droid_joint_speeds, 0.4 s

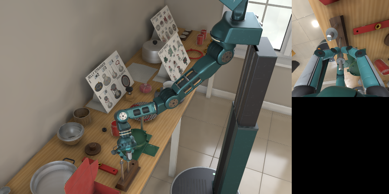R joints -28 46 44 40 -89 92, 516 315 968, 0 0 -100, 44 -90 0, 5, tips 0 -9 152, 9 5 152, -11 6 152. Torso joints 812. Base. Camera 328 1305 2144, 7 -79 -61, -100 -10 0

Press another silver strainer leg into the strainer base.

[0.05, -0.08, 0.66, 0.02, -0.38, 0.35, 0.86, 0.000, 0.000, 0.000, 0.000, 0.000, 0.000, 0.000, 0.000, 0.000, 0.000, 0.000, 0.000, 0.000]
